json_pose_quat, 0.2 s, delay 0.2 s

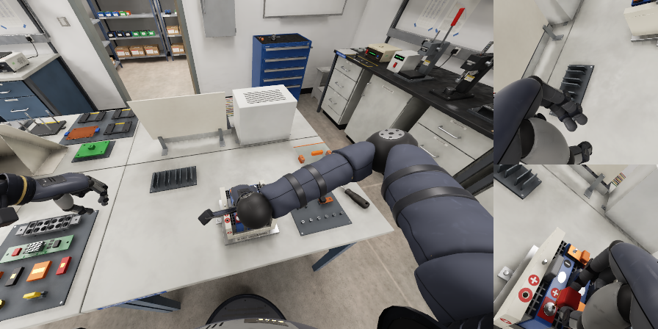R 406 6 155, 3 1 -100, 99 17 3, 8, tips 15 30 124, 16 61 125, 6 45 63, -10 42 56, -22 42 51. L 393 401 242, -1 0 -100, -82 57 1, 19, tips 15 -30 124, 24 -64 125, 7 -64 125, -10 -40 66, -22 -39 60. Base. Camera 130 -2 676, 67 -4 -74, -5 -100 0
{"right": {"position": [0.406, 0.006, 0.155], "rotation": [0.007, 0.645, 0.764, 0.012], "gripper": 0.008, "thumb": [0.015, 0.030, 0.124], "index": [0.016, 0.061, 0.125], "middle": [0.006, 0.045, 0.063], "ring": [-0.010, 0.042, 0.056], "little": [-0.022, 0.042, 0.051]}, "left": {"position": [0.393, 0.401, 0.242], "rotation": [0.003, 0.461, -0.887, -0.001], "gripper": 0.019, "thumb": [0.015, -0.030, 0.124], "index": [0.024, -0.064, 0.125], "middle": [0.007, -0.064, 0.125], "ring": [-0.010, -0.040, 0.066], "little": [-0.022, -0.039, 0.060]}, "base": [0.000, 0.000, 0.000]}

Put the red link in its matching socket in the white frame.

{"right": {"position": [0.395, 0.046, 0.146], "rotation": [0.007, 0.645, 0.764, 0.013], "gripper": 0.000, "thumb": [0.016, 0.043, 0.120], "index": [0.017, 0.049, 0.121], "ring": [-0.011, 0.042, 0.057], "little": [-0.021, 0.041, 0.051]}, "left": {"position": [0.392, 0.400, 0.243], "middle": [0.007, -0.063, 0.125], "little": [-0.021, -0.039, 0.060]}}
